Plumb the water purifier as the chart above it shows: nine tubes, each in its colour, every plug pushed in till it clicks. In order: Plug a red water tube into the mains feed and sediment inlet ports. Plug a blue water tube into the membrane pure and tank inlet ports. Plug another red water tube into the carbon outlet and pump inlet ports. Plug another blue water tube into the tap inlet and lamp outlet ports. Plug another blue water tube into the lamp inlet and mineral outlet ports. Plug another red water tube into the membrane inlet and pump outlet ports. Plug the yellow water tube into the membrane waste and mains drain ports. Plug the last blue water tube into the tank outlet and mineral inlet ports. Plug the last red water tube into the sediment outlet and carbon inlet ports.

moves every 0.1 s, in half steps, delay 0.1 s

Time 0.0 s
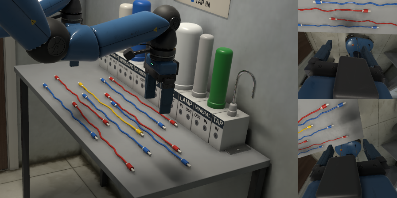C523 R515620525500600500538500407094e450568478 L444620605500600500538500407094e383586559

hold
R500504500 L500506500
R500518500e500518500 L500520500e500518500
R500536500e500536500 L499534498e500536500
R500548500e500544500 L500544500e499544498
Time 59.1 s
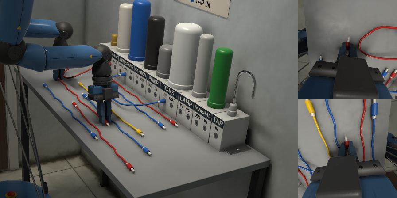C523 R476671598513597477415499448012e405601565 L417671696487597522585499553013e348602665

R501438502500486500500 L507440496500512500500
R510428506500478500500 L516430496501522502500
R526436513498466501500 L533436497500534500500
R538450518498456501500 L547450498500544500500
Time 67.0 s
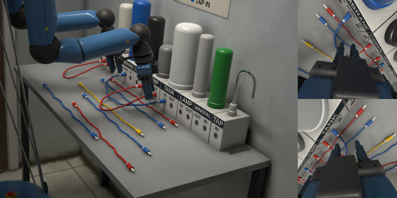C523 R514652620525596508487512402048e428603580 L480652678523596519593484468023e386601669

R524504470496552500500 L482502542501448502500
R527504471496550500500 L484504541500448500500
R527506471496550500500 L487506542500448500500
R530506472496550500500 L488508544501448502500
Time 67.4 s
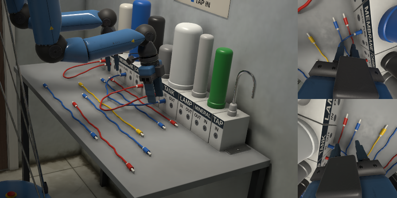C523 R520653614525597495450508414048e432603582 L475652687513596526598485508023e388601669

R533510470497550502500 L489510550501448502500
R542516469497550502500 L491516558501448502500
R540518473496542500500 L495518556500456500500
R532514480497530499500 L498514545500468500500
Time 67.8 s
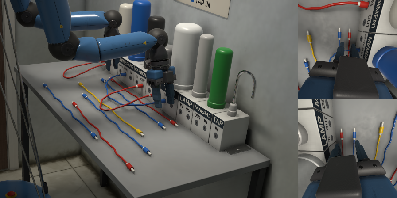C523 R528656607520597484421506438048e441601586 L473656699500596529588486545023e393599672

R521508488497518499500 L499508526500482500500
R509502495 L499502510
hold
hold
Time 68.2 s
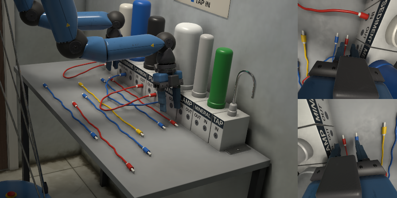C523 R532658605518596480415505448048e447599587 L473657704497596529582486555023e396598674

hold
hold
hold
L502500499
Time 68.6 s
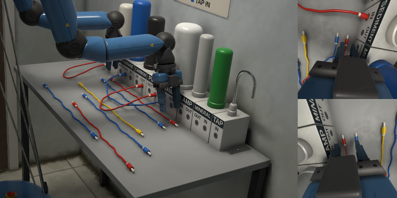C523 R532657605518596480415505447048e447600587 L473657704497596529582486555023e396598674

hold
hold
hold
R501506502502500499494 L500506500
R503514501 L501514502
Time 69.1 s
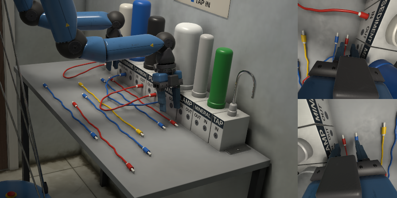C523 R532657605518596480415505447048e447600587 L473657703497596529582486555023e396598674

R504524500 L503524501
R506532503 L504532502
R506536503502500499500 L504538502500502500500
R504536502 L504538502
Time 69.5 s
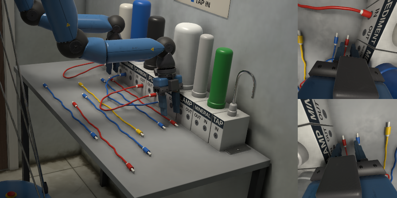C523 R533663605518596481415505447042e448599588 L474662704497596529582486555023e397598674

R501534502 L503532501
R498544497497500502460 L503528501500500500478
R495546496493500504460 L505520502
R493546492491500508471 L507512501
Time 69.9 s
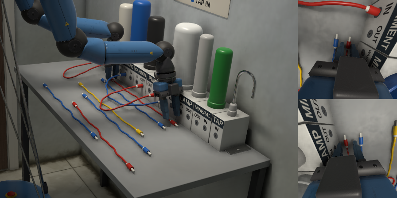C523 R534665607523596485416512448028e448599587 L473669704498596529583485554023e399597675

hold
L507506501
hold
hold
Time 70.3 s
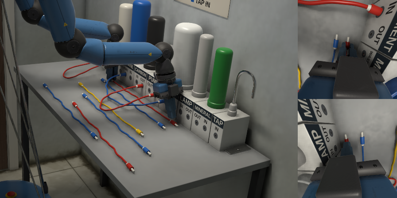C523 R534666607524596488416515448000e447599587 L473670704498596529583486555013e399597675

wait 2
R491536489
R491526489
R491508489
R492490491486500508524
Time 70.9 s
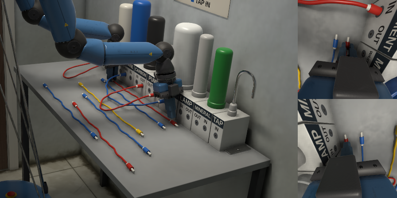C523 R534666607522597487416512448000e447600587 L474670704497596529583486555013e399597675

R496472493
R500458500
R500464500 L500506500500500500500
R500478500
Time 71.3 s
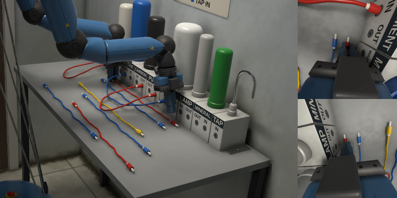C523 R533659606520596482415508447007e447600587 L474670704498596529583486555013e399597675

hold
hold
R502500499
hold
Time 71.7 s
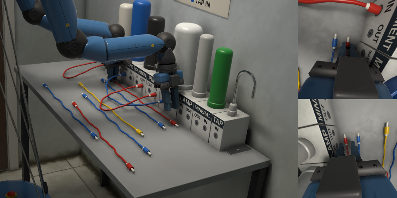C523 R533657606520596482415507447024e447599587 L474670704498596529583485554013e399597675

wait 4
R501502502
hold
hold
hold
R501504502498500501522
R501510502
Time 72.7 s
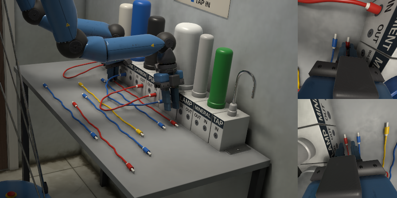C523 R533657606519596481415507447024e447599588 L474670704498596529583485554013e399597674

R502518499
R501524497
R499526498499502503500
R500528500
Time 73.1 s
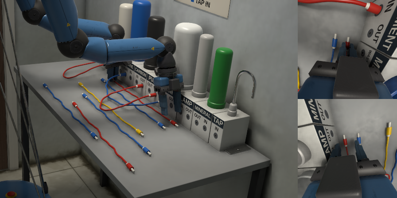C523 R533662605519596481415506447046e448599588 L474670704498596529583485554013e399597675

R500530500
R500532500
R496538498
R495546496496500505460
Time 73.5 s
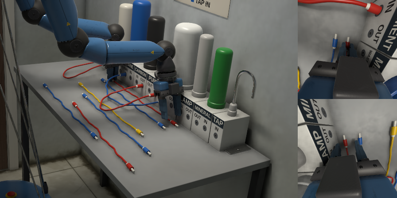C523 R534665606520596483415509448046e449599588 L474670704498596529583485554013e399597675

R493548492492500507460
R492548491489500509460
hold
R490546487484500512460
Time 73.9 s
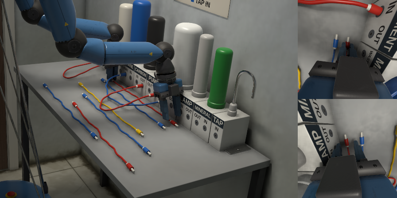C523 R534666607523597488416513448033e448599587 L474670704498596529583485554013e399597675

hold
hold
hold
hold
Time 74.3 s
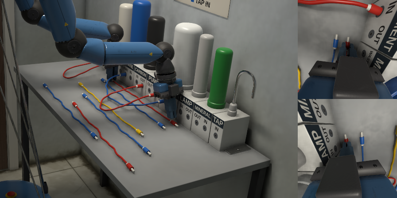C523 R534666607523597488416513448001e448599587 L474670704498596529583485554013e399597675

hold
hold
R490538487
R490528487
R491512489
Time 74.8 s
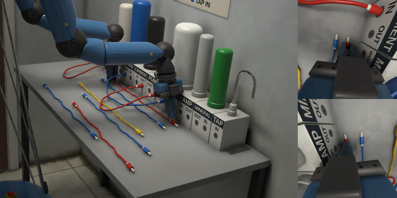C523 R534666607522597487416512448000e448599587 L474670704498596529583485555013e399597675

R492492491484500509524
R495474491
R501460497
R500466500
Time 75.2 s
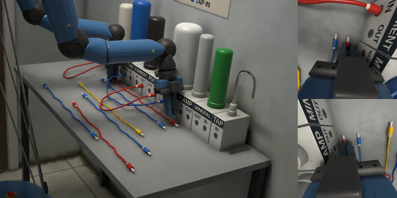C523 R533662605518597482415506447014e448599588 L474670704497596529583486555013e399597675

R501478502
hold
hold
R500502500
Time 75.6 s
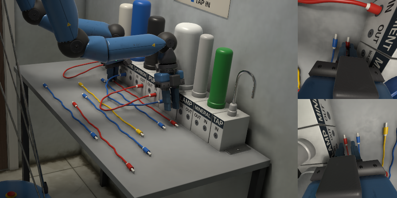C523 R533657605518596480415505447024e448599588 L474670704497596529583486554013e399597675

hold
L500506500500500500515
L500506500500500500511
hold
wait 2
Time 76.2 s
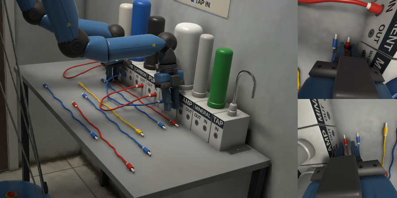C523 R533658605518596480415505447024e448599588 L474671704497596529583486554028e399597674

hold
hold
L500498500
L500492500
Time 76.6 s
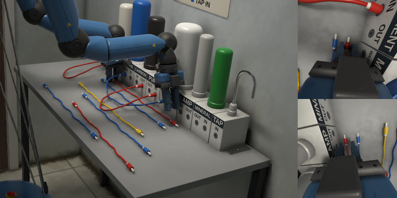C523 R533658605518596480415505447024e448599588 L474671704497596529583486554024e399597675

L500480500
L500466500
L500454500
L500448500
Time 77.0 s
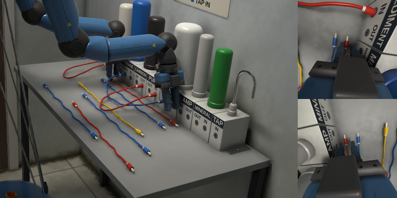C523 R533658605518596480415505447024e448599588 L474665704497596529583486554024e398597674

L500458500
L500474500
L500488500
hold
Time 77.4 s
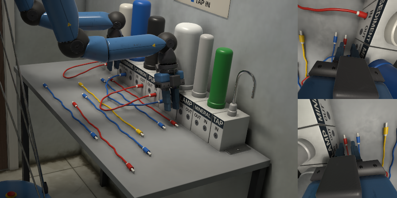C523 R533658605518596480415505447024e448599588 L474657704498596529583485554024e397598674

hold
hold
R497484499500500500497 L497484499
R491468500 L491468500
R471460505 L470462503498500501500
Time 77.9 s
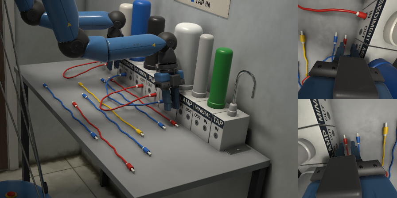C523 R533656605518596480415505447024e448599588 L474656704497596529583486555024e397598674

R446462510 L443464509498500504500
R418478514499500503500 L416478513498502505500
R399494516 L396494515497502506500
R391500518498500504500 L389502515495500507500
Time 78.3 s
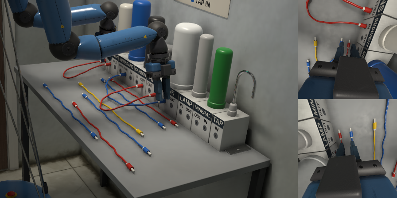C523 R522649607517596480415504447021e440601586 L463649706496596528583488554024e387601673

R391502518 L389502515497500506500
R393504517499500503500 L389504515497500506500
R393504517499500503500 L389504515497500506500
R395502518498500504500 L392502515498500508500
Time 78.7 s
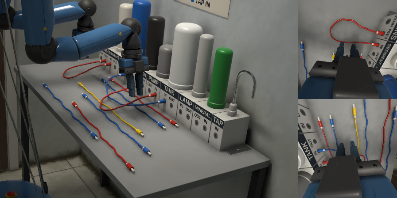C523 R498649611516597479415503447021e423604579 L438649709492597525584493554024e368604670

R401502517 L399502513498500508500
R425504513 L423502509497500506500
R449504508500500504500 L449502508
R475502505 L477502504
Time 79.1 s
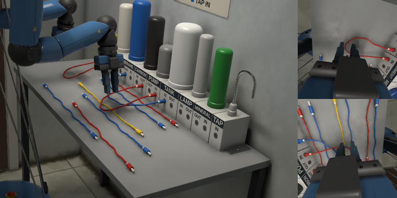C523 R478649614515596478415501447021e414603570 L417650711488597522584499554024e353603663

hold
L500500500
hold
hold
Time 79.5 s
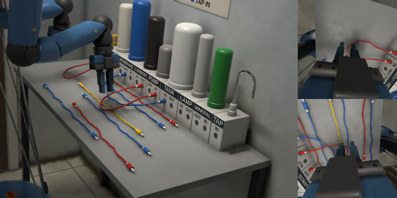C523 R475650615513597478415500447021e414603568 L414650712487597522584499554024e351602662

hold
hold
R497500499 L498500501
hold
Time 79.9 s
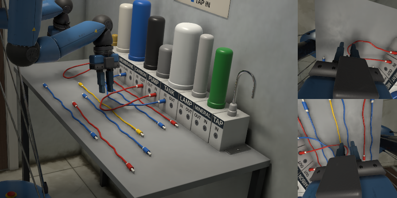C523 R474650615513597478415500447021e414603568 L414650711487597522584499554024e351602662

R500498500
L500498500
hold
B500498500
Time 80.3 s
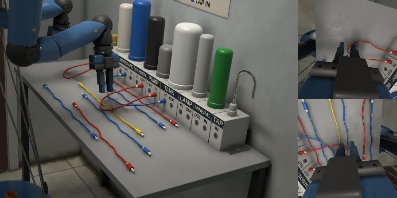C523 R474650615513597478415500447021e414603568 L413650712487597522584499554024e351602662

B500491500
B500481500
B500472500
B499464500
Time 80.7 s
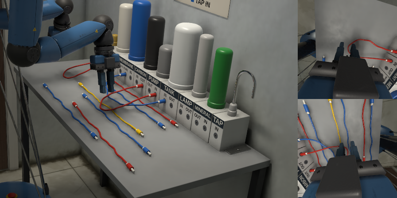C523 R476649612514597478415500447021e416603565 L415650709487597522584499554024e353602658

B499457500
B500452500
B500448499
B500446499
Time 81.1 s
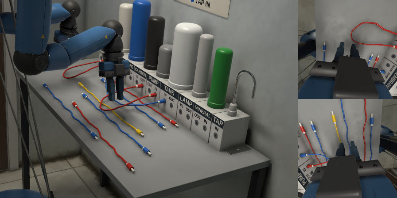C523 R486650596513597478415500447021e425603549 L425650693487597522584499554024e363602643

B500445500
B499446500
B499448500
B500453500
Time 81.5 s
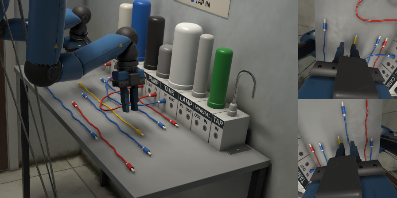C523 R499650575513597478415500447021e438603529 L438650672487597522584499554024e375602622

B500459500
B500466500
B500475500
B500484500
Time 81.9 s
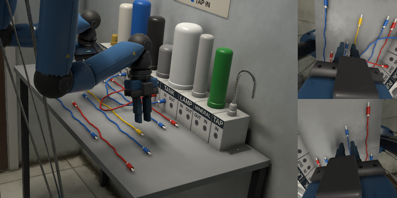C523 R508650559513597478415500447021e448603513 L448650656487597522584499554024e385602606

B499493500
hold
hold
hold
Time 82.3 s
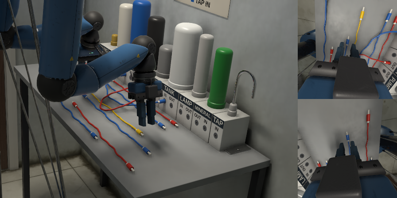C523 R510650555513597478415500447021e450603509 L450650652487597522584499554024e387602602

hold
hold
hold
hold
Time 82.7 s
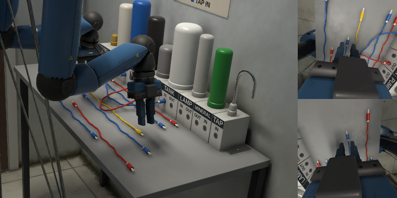C523 R510650556513597478415500447021e450603509 L450650652487597522584499554024e387602603

hold
R501516497 L504516500
R505532493500502500500 L510532497500502500500
R506538490 L511538496
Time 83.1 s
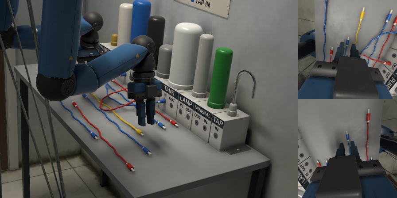C523 R510651555513597478415500447021e449603509 L450651652487597522584499554024e387602603

R505534493 L511534496498502501500
R502520496499500498500 L507520496
L502506499500502500500
hold
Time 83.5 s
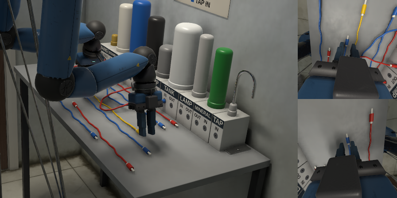C523 R512658554513597478415500448021e449603509 L452658652486597522585500553024e388602604

hold
R501512497 L500510500
R501528497 L502526499
R501544497503502501500 L502540499502498499500
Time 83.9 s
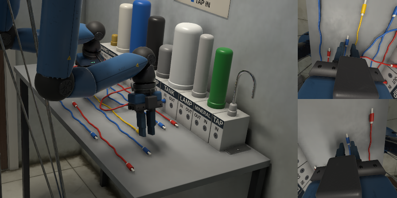C523 R511659554514596478415500448021e449603509 L452659652487597522585500552024e388602604

R499550498 L500548500
R499544498 L499544498
R500534500500500500479 L500534500500500500477
R500520500 L500520500
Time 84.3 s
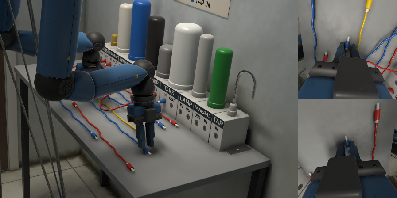C523 R511669553513597478414500449021e449603509 L452669651486597522585500553024e388602604

R500508500 L500508500
hold
hold
hold
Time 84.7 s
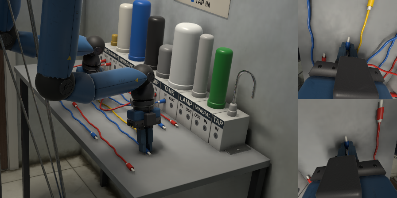C523 R512671553513597478414500449012e449603509 L452671651487597522585500553013e389603604

hold
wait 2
R497480499500498500500 L499478498
R497456499500496500500 L500456496500504500500
R503436498500486500500 L508438491499514498500
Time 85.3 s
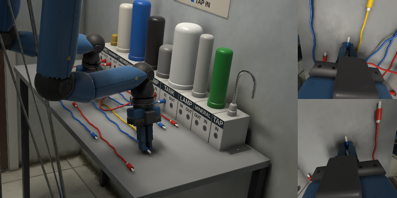C523 R511668553513597478415500448012e449603509 L452668651487597522585500552013e388602604

R512428498500476500500 L520428486500524500500
R527436499500464500500 L537434484500536500500
R541450500500454500500 L551448480500546500500
R548458500499450498500 L559458478500552500500
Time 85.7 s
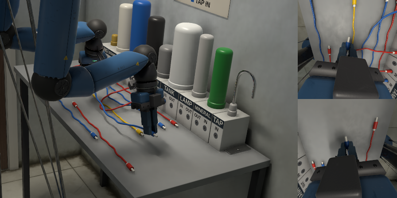C523 R515654553518597482428500430012e447602508 L458654648493597525595499532013e387602604

R547460498499450498500 L561462474500552500500
R542468492500448500500 L562468460498552501500
R536476486500448500500 L562476444498552501500
R533482481499448498500 L562482431500552500500
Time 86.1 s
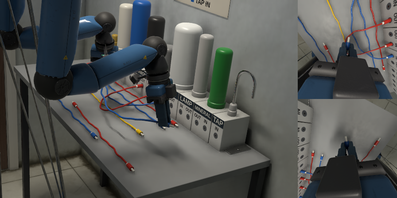C523 R525647552523597491461501408012e448603511 L472646641502597526600500492013e393603608

R530486481499448498500 L563488421499550498500
R529490482500450500500 L568492418499550498500
R529494486500450500500 L570496417497550499500
R530502499500454500500 L577502417497546499500
